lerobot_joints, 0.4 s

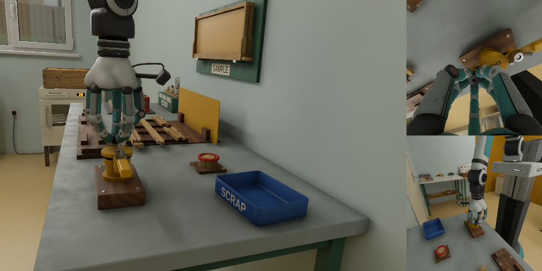R joints -18 46 114 0 20 -162, 494 146 103, 0 0 -100, -100 0 0, 21, tips 0 -19 147, 17 -7 146, 11 14 146, -11 15 147, -18 -5 146. Torso joints 888. Base. Camera 371 -467 257, 45 86 -24, 89 -45 6
{"j1.pos": -18.5, "j2.pos": 46.0, "j3.pos": 114.1, "j4.pos": 0.0, "j5.pos": 19.7, "j6.pos": -161.8, "grip.pos": 13, "thumb_x.pos": 0.0, "thumb_y.pos": -19.1, "thumb_z.pos": 147.0, "index_x.pos": 17.1, "index_y.pos": -6.6, "index_z.pos": 146.4, "middle_x.pos": 10.6, "middle_y.pos": 14.3, "middle_z.pos": 145.9, "ring_x.pos": -10.6, "ring_y.pos": 15.1, "ring_z.pos": 146.7, "little_x.pos": -17.5, "little_y.pos": -5.4, "little_z.pos": 146.3, "t1.pos": 888.3, "forward.pos": 0.0, "left.pos": 0.0, "turn_left.pos": 0.0}

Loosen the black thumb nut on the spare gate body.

{"j1.pos": -18.5, "j2.pos": 46.0, "j3.pos": 114.1, "j4.pos": -0.1, "j5.pos": 19.8, "j6.pos": -145.6, "grip.pos": 15, "thumb_x.pos": 0.0, "thumb_y.pos": -20.1, "thumb_z.pos": 147.0, "index_x.pos": 18.0, "index_y.pos": -6.6, "index_z.pos": 146.5, "middle_x.pos": 11.5, "middle_y.pos": 15.7, "middle_z.pos": 145.9, "ring_x.pos": -11.1, "ring_y.pos": 16.0, "ring_z.pos": 147.0, "little_x.pos": -19.2, "little_y.pos": -5.6, "little_z.pos": 146.2, "t1.pos": 888.4, "forward.pos": 0.0, "left.pos": 0.0, "turn_left.pos": 0.0}
